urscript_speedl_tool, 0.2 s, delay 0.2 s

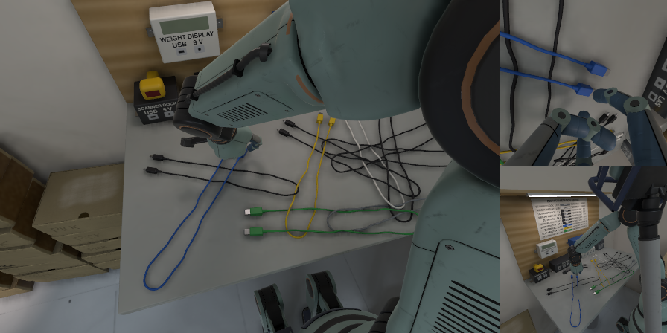R -24 478 376, 19 90 40, 39 -44 81, 33, tips 0 28 102, 20 12 147, -20 12 147. Base. Head -15 56. Camera 1371, 0 83 56, 100 0 0

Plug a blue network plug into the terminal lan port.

speedl(in_tool([0.000, -0.013, 0.030, 0.00, 0.00, 0.00]), a=5)
rq_move(195)
set_thumb([0.000, 0.000, 0.000])
set_index([0.000, 0.000, 0.000])
set_middle([0.000, 0.000, 0.000])
set_base([0.000, 0.000, 0.00])
set_head([0.00, 0.00])
